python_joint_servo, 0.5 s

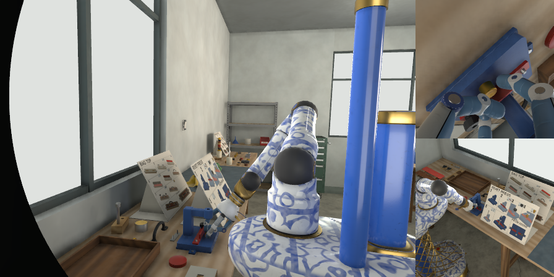R joints 103 59 44 140 2 -5 -102, 341 -177 35, 56 22 -80, 72 36 60, 30, tips 0 17 121, 23 13 147, -22 13 146. Torso joints 584. Base. Camera 103 764 485, 26 -96 -9, -96 -27 2
arm.servo_j([1.794, 1.024, 0.776, 2.449, 0.042, -0.093, -1.788])
arm.gripper.move(0.030)
arm.move_thumb(0.000, 0.017, 0.121)
arm.move_index(0.023, 0.013, 0.147)
arm.move_middle(-0.022, 0.013, 0.146)
torso.move(0.584)
base.move(0.000, 0.000, 0.000)

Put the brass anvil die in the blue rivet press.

arm.servo_j([1.867, 0.972, 0.805, 2.463, 0.029, -0.026, -1.789])
arm.gripper.move(0.033)
arm.move_index(0.024, 0.012, 0.148)
arm.move_middle(-0.026, 0.014, 0.149)
